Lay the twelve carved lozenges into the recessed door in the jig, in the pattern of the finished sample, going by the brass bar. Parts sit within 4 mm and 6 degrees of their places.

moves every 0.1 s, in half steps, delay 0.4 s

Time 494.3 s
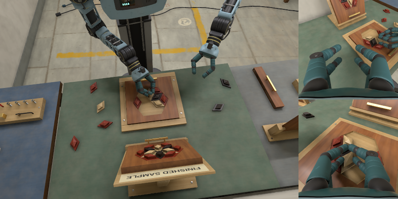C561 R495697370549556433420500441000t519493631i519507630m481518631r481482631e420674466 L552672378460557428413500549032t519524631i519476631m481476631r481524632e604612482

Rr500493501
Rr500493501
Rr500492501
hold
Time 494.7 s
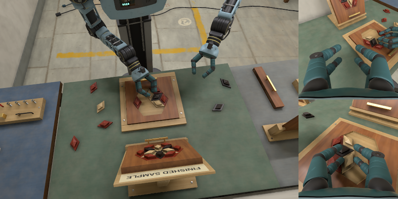C561 R495697370549556433420500441026t519478631i519521631m481522631r481481630e420674466 L552672378460557428413500549032t519524631i519476631m481476631r481524632e605612482

Rr500492501
Rr500492502
Rr500492502
Rr500491502
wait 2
R500486503r500491502 L483500500500502500500
R500472503r500490502 L469500498
R500472503 L469500498
R500480503
R498486501t500499500i500502500m500501500r500494500 L486500501
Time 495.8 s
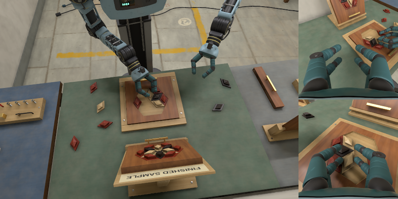C561 R495697370549556433420500441029t519477631i519522631m481523631r481479631e420674466 L552672378460557428413500549032t519524631i519476631m481476631r481524632e605612482

R496464498 L463502497499502498500
R490434493r500501500 L429504495499504498500e501522457
R474408477r500506499 L394506491498506501500e498534432
R456400460r500507499 L373506489498506501500
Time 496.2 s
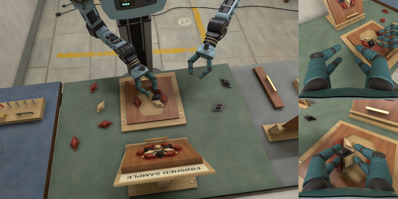C561 R495693370549556433420500440029t519477631i519522631m481523631r481471632e420674466 L549672378459557429413500549032t519524631i519476631m481476631r481524632e605613480

R435410438500502500500e494514430 L361508490498508501500
R419430426 L356508493498508501500
R403454417 L355508494498508501500
R393474414500502500500 L354508497498506501500e451576399
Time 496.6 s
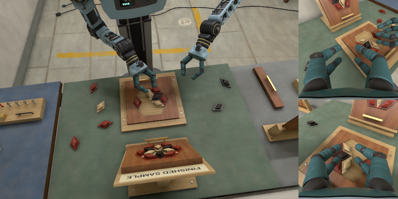C561 R493683368549556433420500441031t519476631i519524631m481524631r481472632e421675464 L538673377458557429414500551032t519524631i519476631m481476631r481524632e605616475

R389486415500504500500 L354508500498506501500e441574399
R384494416 L355508502498508501500
R381496421500504500500 L355508504498508501500
R379496425 L356508506497508500500e409568413
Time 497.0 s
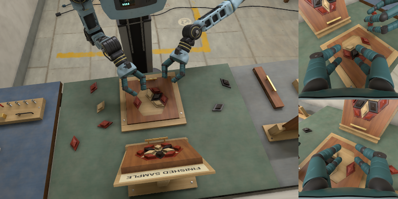C561 R480673357549556433419500441031t519476631i519524631m481524631r481476631e419677453 L515675375455556431417500555032t519524631i519476631m481476631r481524632e601627460

R375496430500504500500 L354508510498508501500e400562420
R373498434 L355508512498508501500e393556427
R371498438501504502500 L355508514498508501500e387550436
R369498442 L357510518498508501500e383544444
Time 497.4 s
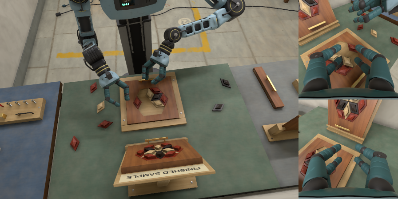C561 R462672343548556433418500442031t519476631i519524631m481524631r481476631e411676444 L493676375452556432419500558032t519524631i519476631m481476631r481524632e591639444

R368496448501504502500 L358510519498508501500e379538452
R370496454 L359508521498508501500e377532461
R377496461498504501500 L359510524498508501500e376526469
R389496467 L360512525498508501500e375520477
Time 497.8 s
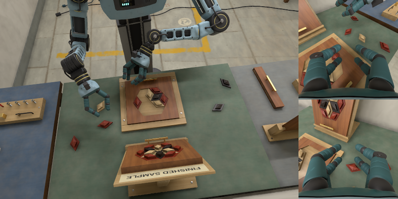C561 R442672333547557433418501443031t519476631i519524631m481524631r481476631e402674438 L470678376449555434421500561032t519524631i519476631m481476631r481524632e574648432

R404496473 L361516527498508501500e375516487
R420496482 L367522528500508500500e377512498
R439498488500502500500 L377530528500508500500e386510506
R457498492 L391536527500508500500e400500506
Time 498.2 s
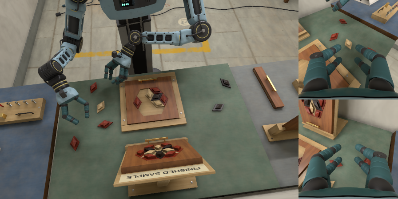C561 R422672325546557432417500444031t519476631i519524631m481524631r481476631e394670433 L447680379446554436423500564032t519524631i519476631m481476631r481524632e555654425

R475498496 L416544524e423498507
L441548518498504501500e444492501
L468548511e466490498
R501498502 L486540505e482490496
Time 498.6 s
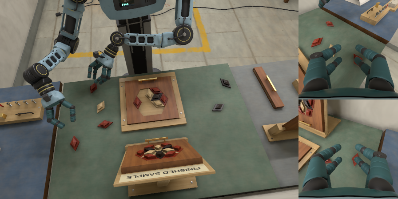C561 R409672322546557432417500445031t519476631i519524631m481524631r481476631e390667431 L425684383444554438426501567032t519524631i519476631m481476631r481524632e535656424

L497528502
hold
hold
hold
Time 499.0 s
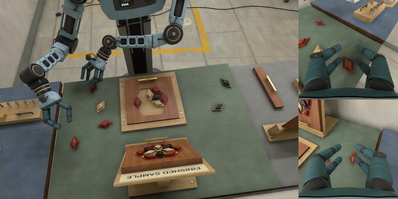C561 R407672321545557431416500445031t519476631i519524631m481524631r481476631e389667430 L416691386443554438427501568032t519524631i519476631m481476631r481524632e524656425

hold
hold
hold
R502498503 L504498502
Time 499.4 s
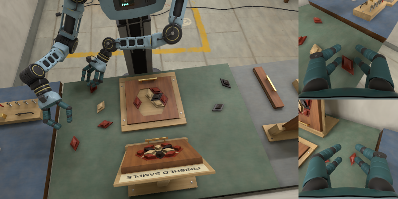C561 R407672321545557431416500445031t519476631i519524631m481524631r481476631e389667430 L415693386442554439427501569032t519524631i519476631m481476631r481524632e523655425

R505498504 L507498502
hold
hold
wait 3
Le498482484
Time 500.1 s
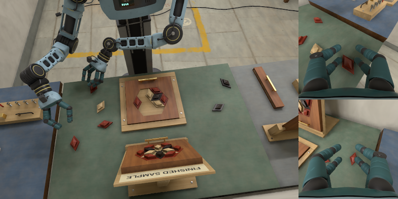C561 R407672321545557431416500445031t519476631i519524631m481524631r481476631e389667430 L416693386442554439427501569032t519524631i519476631m481476631r481524632e524655424

Le496470474
L501504502500502500500
L500514500503502500500
L502526499e498510511
L502532499503502500500e498522521
L501534502
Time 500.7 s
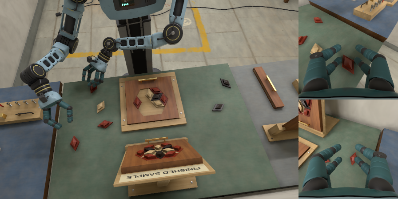C561 R407672321545557431416500445031t519476631i519524631m481524631r481476631e389667430 L416693386442554438427501569032t519524631i519476631m481476631r481524632e524653423

L502530503
L502522503t500495500i500505500m500506500r500494500e494500502
Le495492494
L501506502t500495500i500505500m500506500r500494500
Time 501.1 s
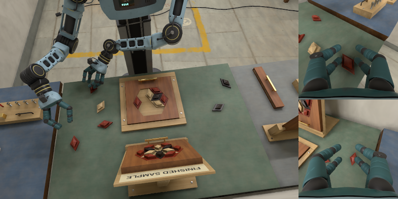C561 R407672321545557431416500445031t519476631i519524631m481524631r481476631e389667430 L416697385442554440428500569032t519524631i519476631m481476631r481524632e523653423

Lt500495500i500505500m500506500r500494500
Lt500495500i500505500
Lt500498499i500504499m500505498r500494498
Lt500497498i500507497m500510496r500490496
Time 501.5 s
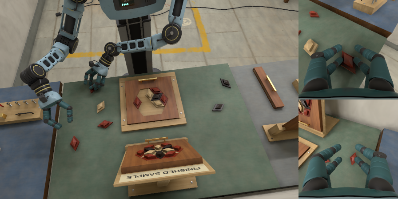C561 R407672321545557431416500445031t519476631i519524631m481524631r481476631e389667430 L416701385441554440428499570026t519521631i519479631m481479631r481520632e523654424

Lt500495497i500510495m500514494r500485494
L501500502i500509496
L501494502t500497499
L501484502t500501501i500499501m500511496r500489496e502504503
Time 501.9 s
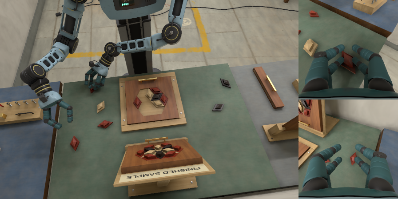C561 R407672321545557431416500445031t519476631i519524631m481524631r481476631e389667430 L416701386441554440428499570015t519516631i519484631m481481632r481518632e523654424

L501472502t500500501i500500501m500514495r500486494e505508506
L502464503i500501500e507512510
L502460503t500499500e506512508
L502464503t500499499i500501499e505508506
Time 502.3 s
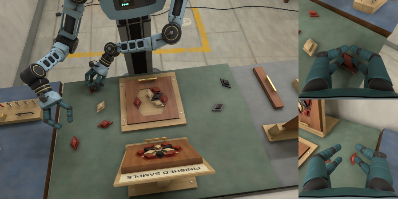C561 R407672321545557431416500445031t519476631i519524631m481524631r481476631e389667430 L416701385441555440428499570001t519511628i519493627m481482631r481517631e523654424

Lr500486495e501504504
L501486502
hold
hold
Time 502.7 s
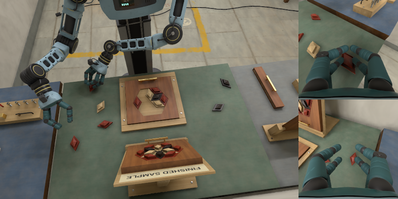C561 R407672321545557431416500445031t519476631i519524631m481524631r481476631e389667430 L416696386441555440428499570001t519511629i519494627m481482631r481517631e524655425

hold
hold
hold
hold
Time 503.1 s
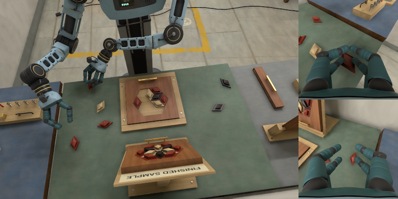C561 R407672321545557431416500445031t519476631i519524631m481524631r481476631e389667430 L416693386441555440428499570000t519510628i519494627m481482631r481517631e524656425

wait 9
R502500499500506500500 L504484502e504506505
R502502496500512500500 L510468500500502500500e512510506
R501508492500522500500 L529450496500508500500
R502510486498532501500 L554440493499516498500
R503514483498540501500 L585446488499524498500
R503516480498544501500 L610460484499532498500e633456465
R504518478500548500500 L627478481500536500500e651440469
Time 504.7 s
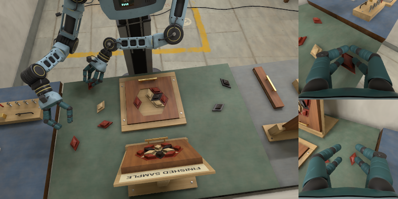C561 R407672321543557431415501447031t519476631i519524631m481524631r481476631e390667431 L416692385441555440429499570000t519510628i519494626m481482631r481517631e525657426

R502518476500550500500 L635488481500538500500e654422477
R501520477500550500500 L639494480502540499500
R501518477498550501500 L639496480502540499500
R501520477498550501500 L639496480502540499500
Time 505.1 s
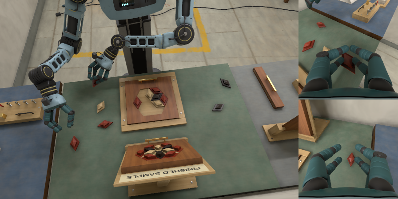C561 R407675318529557424407500464031t519476631i519524631m481524631r481476631e394670431 L427684384436555447437500577000t519510628i519494626m481482631r481517631e539654422

R501522477498550501500 L636496483501540502500e579306472
R502532479498546501500 L631496479501536502500
R501544482498542501500 L630498472500532500500
R502556486498532501500 L624502467500526497500
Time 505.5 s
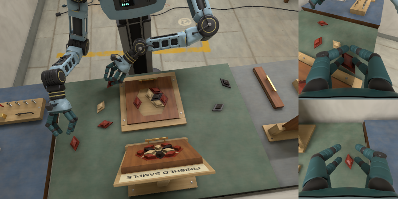C561 R406678314509558419401501490032t519476631i519524631m481524631r481476631e404673430 L448683381426556462455501589000t519510628i519494627m481482631r481517631e562641419

R502560493500522500500 L614512469500522497500e449368485
R503554498 L587526481500520497500e469452491
R503540500 L560542491502516496500e491506494
R502524503 L535550497e502532496
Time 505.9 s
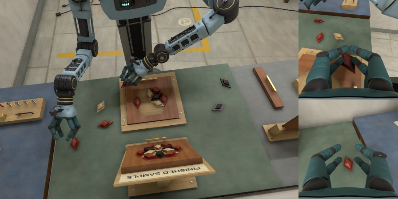C561 R406683310488557419401500515032t519476631i519524631m481524631r481476631e415674427 L467683380419555479475500597000t519510628i519494627m481482631r481517631e571611414

L517548500e509544499
R500504503 L508540501
L504530502
hold
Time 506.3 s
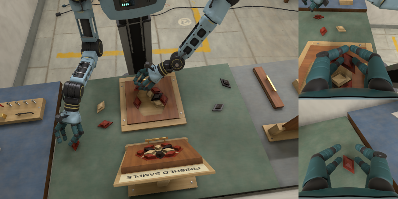C561 R406692308480557420403501524032t519476631i519524631m481524631r481476631e421674427 L481686376417555488486501599000t519510628i519494627m481482631r481517631e566597412

L501510502
hold
hold
hold
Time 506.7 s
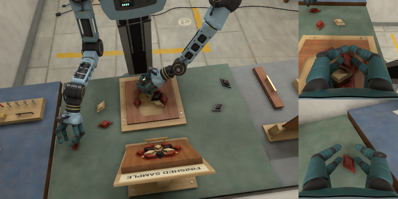C561 R406694308480557421403500525032t519476631i519524631m481524631r481476631e421675428 L483693375418556490488500599000t519510628i519494627m481482631r481517631e567603412

L500498503
hold
hold
hold
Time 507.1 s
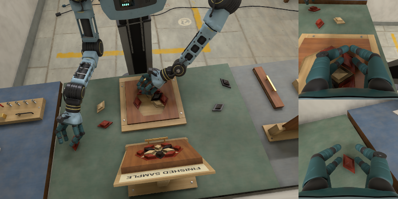C561 R406694308480557421403500525032t519476631i519524631m481524631r481476631e421675428 L483695375418556490488500599000t519510628i519494627m481482631r481517631e567605412

R498498501 L500498503
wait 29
R501510504 L499500498505500506500
R501522504500500503500e495500504 L501502494510500510500e498520497
R501532504 L502504496511500515500
R501534504 L505506496509500516500
R502530503 L504506499e508532504
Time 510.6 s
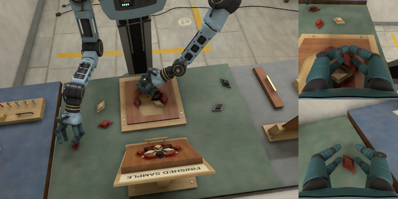C561 R406694308480557421403500525032t519476631i519524631m481524631r481476631e421675428 L483695375418556490488500599000t519510628i519494627m481482631r481517631e567605412

R501522502t500505500i500494500m500495500r500505500 Le508524504
R501514502 L503504500
Rt500505500i500494500m500495500r500505500 L504502502e508516504
R500504503t500505500i500494500m500495500r500505500 Le509508506
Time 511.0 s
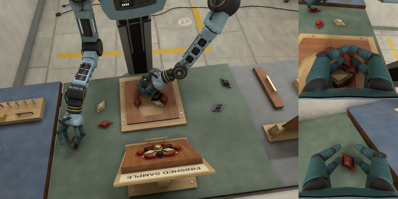C561 R405698309479557421403499525032t519476631i519524631m481524631r481476631e420675429 L483695374415551493488494599000t519510628i519494627m481482631r481517631e567608412

Rt500504500m500495500r500505500 L500500503500500497500
Rt500502500i500496499m500496499r500504499 L498502504497500492500
Rt500503498i500492497m500491497r500508497 L495504504495500486500
Rt500506497i500489495m500486495r500513495 L495506504493500483500
